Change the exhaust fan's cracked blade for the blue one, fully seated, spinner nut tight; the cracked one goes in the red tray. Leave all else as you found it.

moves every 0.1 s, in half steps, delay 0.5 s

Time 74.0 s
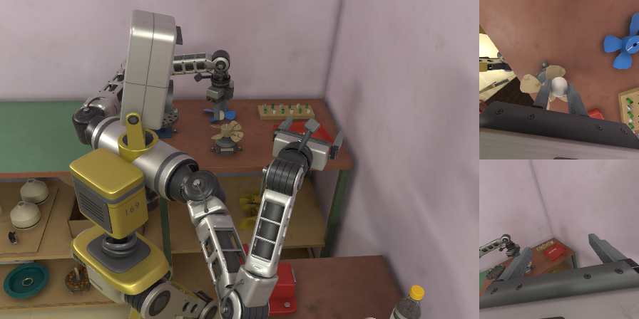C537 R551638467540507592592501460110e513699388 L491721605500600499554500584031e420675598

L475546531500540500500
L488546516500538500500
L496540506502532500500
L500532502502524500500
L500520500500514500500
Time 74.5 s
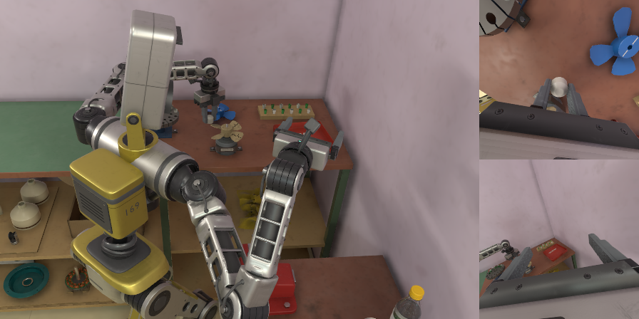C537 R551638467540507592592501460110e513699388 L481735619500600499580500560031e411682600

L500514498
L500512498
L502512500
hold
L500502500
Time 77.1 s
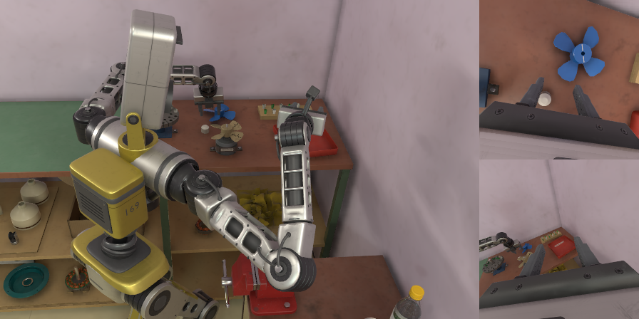C537 R552651511527523594596498473058e536682400 L482737636504593536600494505058e409681600

R462556581490492502500 L515498534532520501500
R456558577490492502500 L513498530528518501500e496498500
R452558575490490500500e524506591 L511496524524514499500
R450560571490490500500 L510496518516510498500
R448560569492492502500
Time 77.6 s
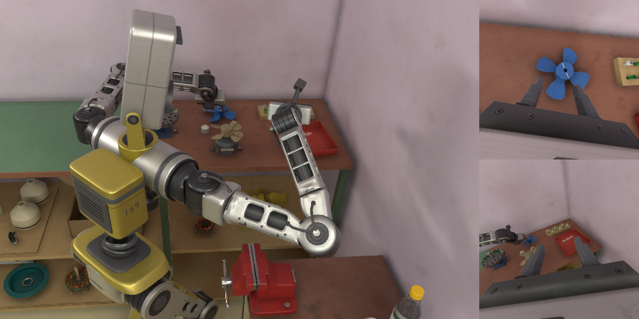C537 R546663533519532593598498481058e554680421 L486736645512581558599495487058e409682600

R444564565492494502500 L500500502502502500500
R442564563492492502500
R440564561490492502500
R440564561490492502500e488518584
R440564561492492502500
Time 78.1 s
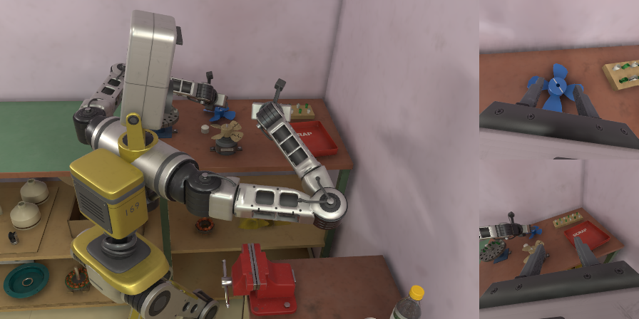C537 R533680557510542590600497491058e562682446 L489735653522565573596500471058e408683600

R442564561492492502500
R442564561492494502500
R442562561492494500500
R447556555492492500500e468520563
R455546545494494502500e471514551
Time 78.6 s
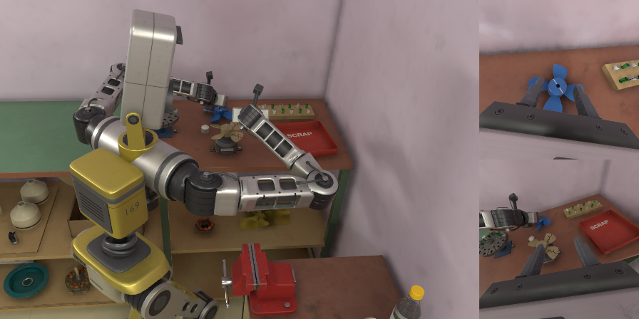C537 R517698574503549587600499498058e561689471 L489735653523564573596500470058e408682600

R469530529496496502500e479510533
R488514512e492506512
Re500500500
hold
hold
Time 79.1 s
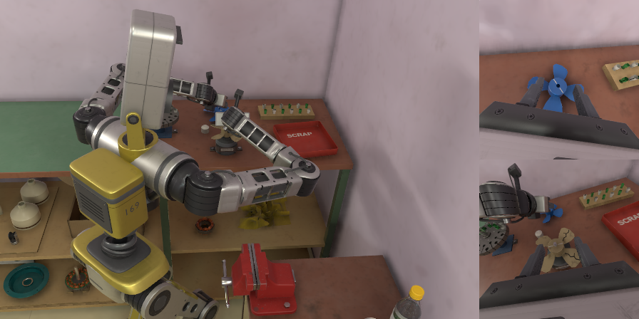C537 R502715590497556583600499505058e553696491 L489735653523564573596500470058e408683600

R500516514 L504514512500498500500
R499532526 L507530524
R499542522 L508540520
R500538510 L504538510
R498524502 L502522502
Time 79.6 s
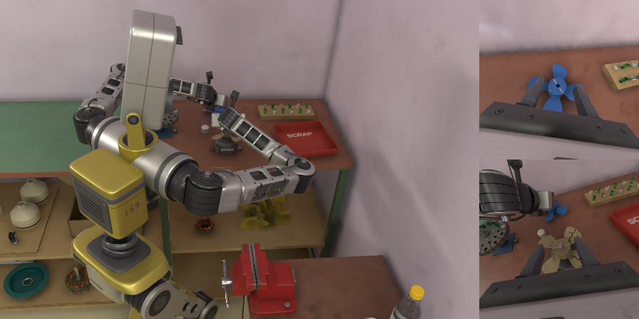C537 R499717592495557582600500506058e550697495 L489735652523564573596500470058e408683600

R500508500500500500460 L500508500500500500460
R500500498500500500460 L500498500500500500460
R500498500500500500460 L500498500500500500460
R500500500500500500490
R500500500500500500490
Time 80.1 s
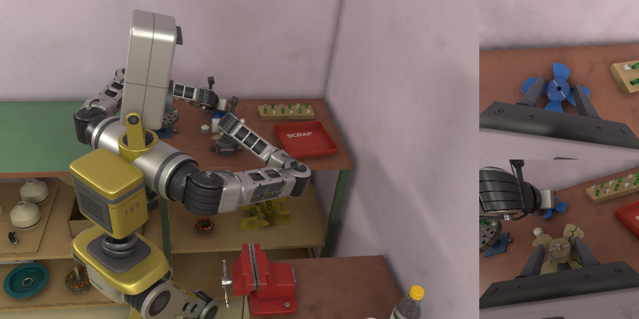C537 R499726596495557582600500506058e548702497 L490743656522564573596500471058e411687600

R500500500500500500490
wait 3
R500472498 L500470498
R500446498 L500440498500502500500
R502430500 L502414490500508500500
R510434502500502500500e506456506 L504408482500516500500
R544454509500508500500 L509420472500526500500
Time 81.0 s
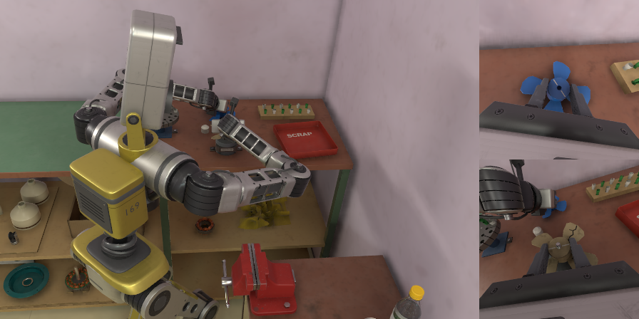C537 R499726596495557582600500506040e548702497 L490743656522564573596500471041e411687600

R578482516500514500500 L509446466500534500500e458468499
R596506520502518500500 L511470462500536500500
R600518520502518500500 L511484460500536500500
R601524523500518500500 L511488460500538500500
R601522523500520500500 L511490460500538500500
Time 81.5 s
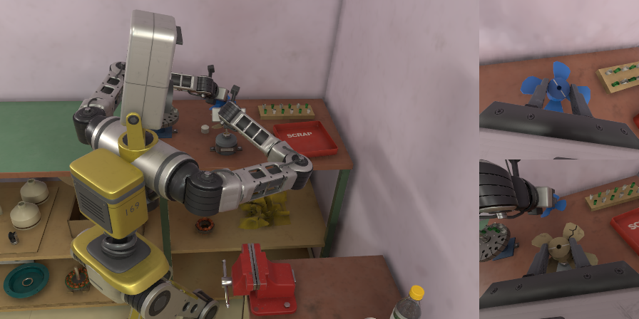C537 R500713597496557582600500505040e549695498 L491727654527564572594500465041e407680600

R600522520500520500500e504502490 L511490458500536498500
R602524519500518500500e502500496 L509492458500536500500
R602522521500518500500e498502502 L509492460500538500500
R602524521500520500500e494506508 L509492458500538500500
R600522520502520498500e492504514 L507490458500536500500
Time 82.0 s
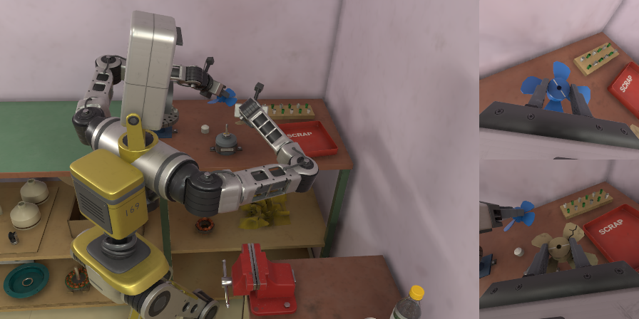C537 R524714602508557582600500490040e552695493 L494718644549564559577500436041e396675600

R598522520502518498500 L507490458500536500500
R596528520500516500500 L507490458500536500500
R586536518500516500500 L507490458500538500500
R556544511500512500500 L507490458500538500500
R524546505 L505490458500536500500
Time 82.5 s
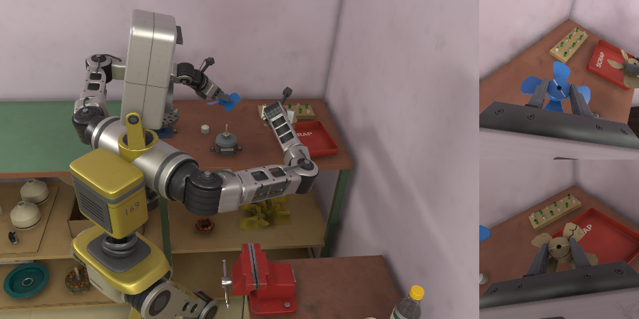C537 R549720607521557579597501474040e552696493 L496716634565564541554500416041e389674599

R506530502 L505490456500536500500
L505490456500538502500
L505490456500538500500
L503492456500538500500
L503490456500538500500
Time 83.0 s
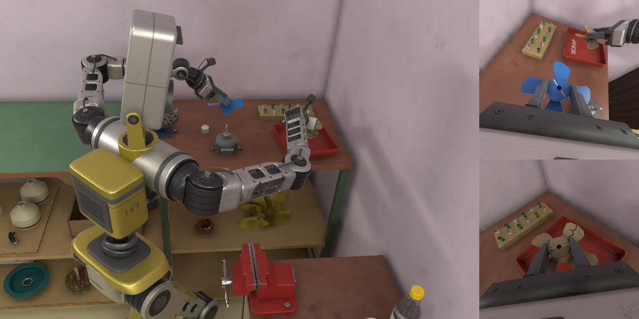C537 R575730612534557575591501459040e547698499 L498713621576564514518500402041e386675599

L503488456500538500500
L503490458500536500500
L501492458500536500500
L501492458500536500500
Re500502500 L501496460500534500500e526500503
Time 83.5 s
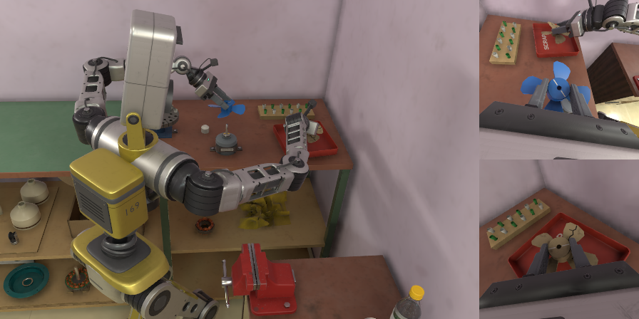C537 R576734613534557575591501458040e547699500 L500710609576564488484500401041e388679599

L501518472500524500500e520506502
L500536484500514500500e510516502
L500530494e502514502
L500512500e500506500
Le500498500
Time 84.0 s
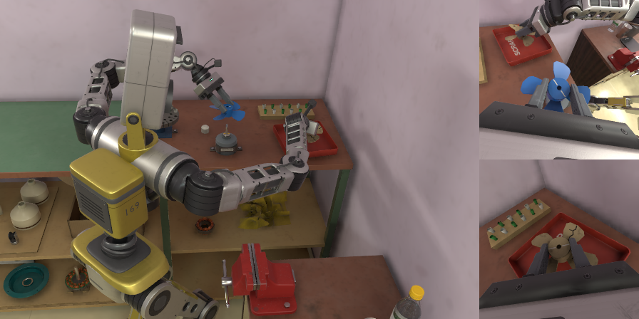C537 R576734613534557575591501458040e547699500 L500708599568564465454500411041e394681600

hold
R500504500
R500518500500500498500 L500508500502500500500
R500532500 L500516500
R500538500 L500518502
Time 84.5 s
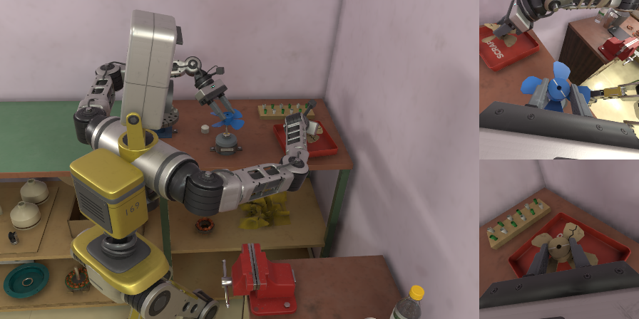C537 R576734613534557575591501458040e547700500 L500713594562564454440500420041e397683600

R500532502 L498514502
R500524500 L498508500
R500516500
hold
hold
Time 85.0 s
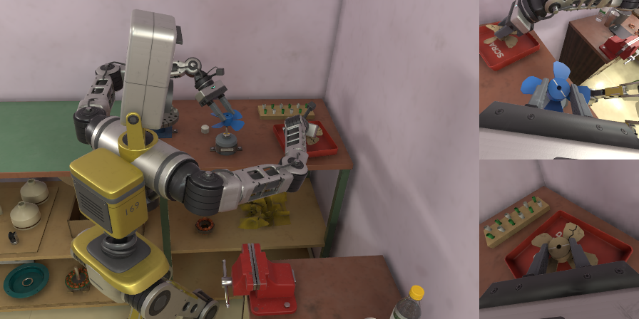C537 R576737613534557575591500458040e546701500 L500715594562565455441501420041e397684600

R500502498500502500500
hold
hold
R500502500500500500518
hold
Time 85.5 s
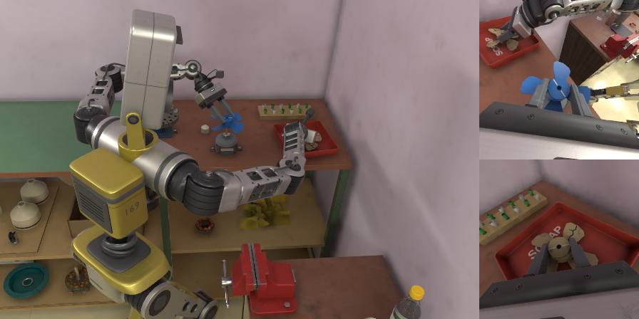C537 R576743613534557575591500458040e544704501 L500717594562565455441500420041e397685600

hold
hold
R500494500 L500502500
R500474500 L500518500
R500452498 L500534500
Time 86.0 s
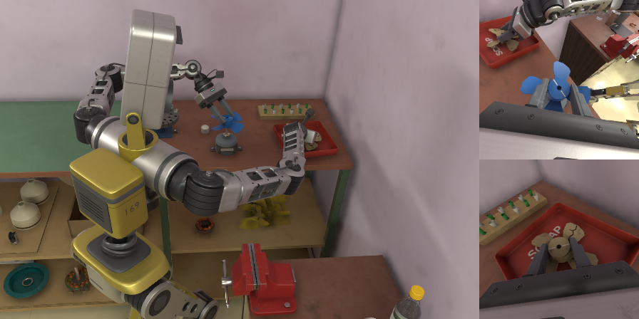C537 R576743613535556575591500458057e544704501 L500717594562565455441500420041e397685600

R492436486 L500540500
R485430468 L500536500
R479436449e541472445 L500526500
R473450441498498502500e537480441 L500518500
R473464443e529486447 L500510500
R479472455 L500506500
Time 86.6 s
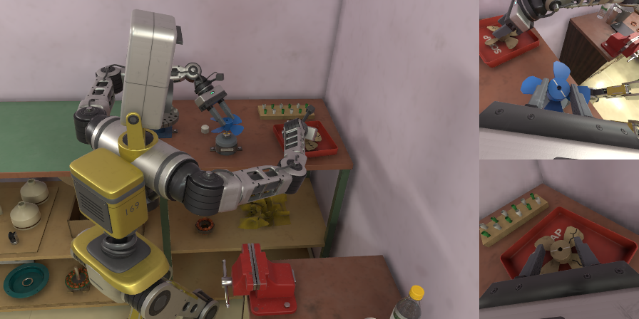C537 R576738613535556575591500458058e546702500 L500720594562564455440501420041e397686600

R489486476
hold
hold
hold
hold
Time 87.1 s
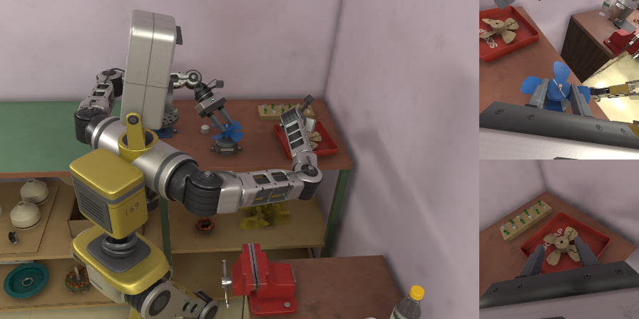C537 R571723601534557575591500458058e555696487 L500726594562564455441501420041e397689600

hold
hold
R502502502
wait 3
L500506500500500500517
hold
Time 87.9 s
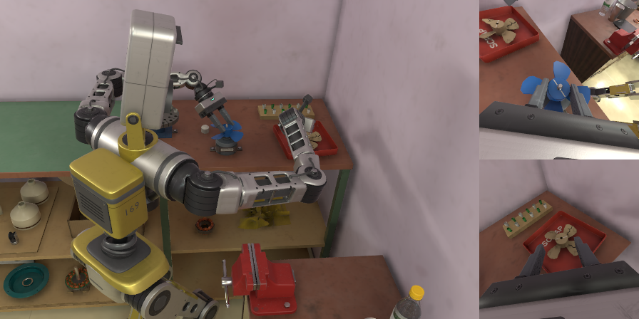C537 R569721597534557575591500458058e556695484 L500726594562564455441501420041e397689600

hold
hold
L500484500
L500454500
L492446512502496506497
L481466530506488518500
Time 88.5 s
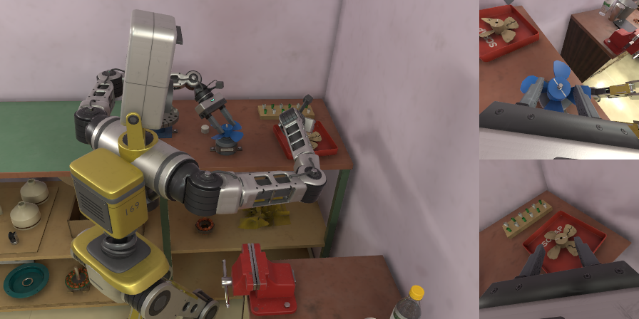C537 R569721597534557575591500458058e556696484 L500727594562564455441500420058e397689600

L471494543509482526500
L467512547509478528500
L467522549509478528500
L467526549509478530500e502472498
L465528547509478530500
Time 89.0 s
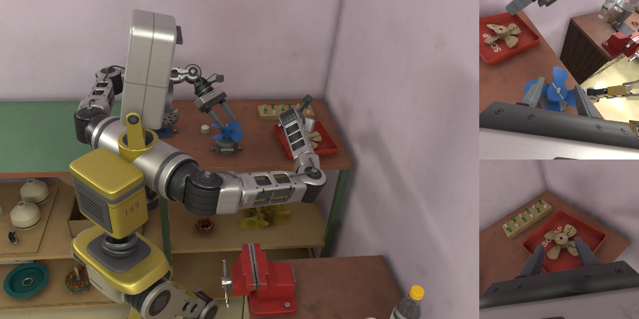C537 R569721597534557575591500458058e556695484 L500720595561566456441500419055e396686600

L465526547509480530500
L465526547509480530500
L465524547509478530500
L467524543511478528500
L471528535511478528500
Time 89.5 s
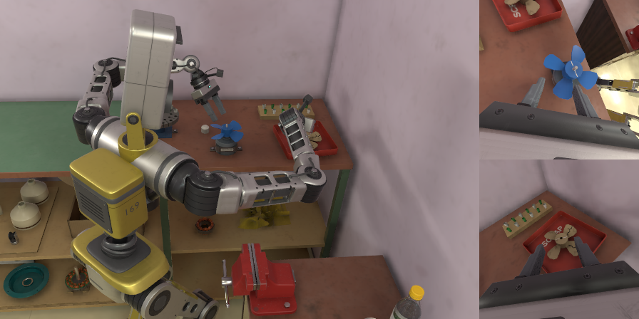C537 R569721597534557575591500458058e556696484 L491722607549583473459494409055e396678600

L477530525509478530500
L486532514509480530500
L494530504509482526500
L496526502507484522500
L496518502506488516500
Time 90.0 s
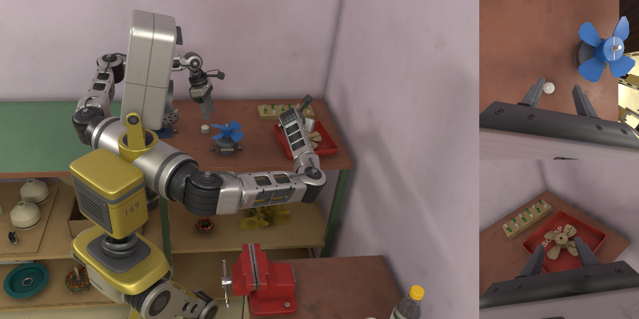C537 R569721597534557575591500458058e556696484 L481729620527595488480494402055e399674600

hold
hold
hold
L500522498
L498544498498500500500
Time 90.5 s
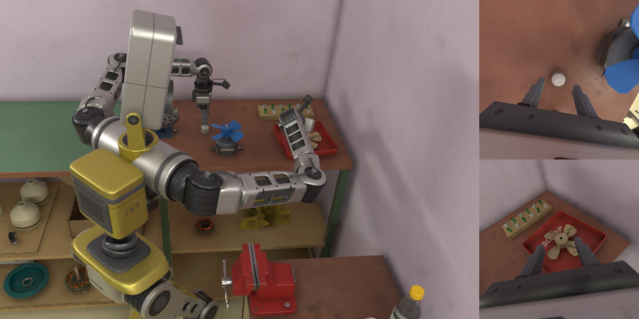C537 R569721597534557575591500458058e556696484 L478737624503600499500499400055e409673599

L498550500
L500544500
L502526498
L500508498500500500460
L500500500500500500460
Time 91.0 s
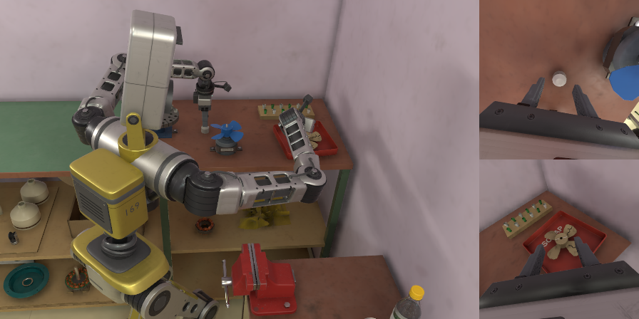C537 R569721597534557575591500458058e556696484 L477740623500600500502500400055e410674599

L500500500500500500460
hold
hold
hold
hold
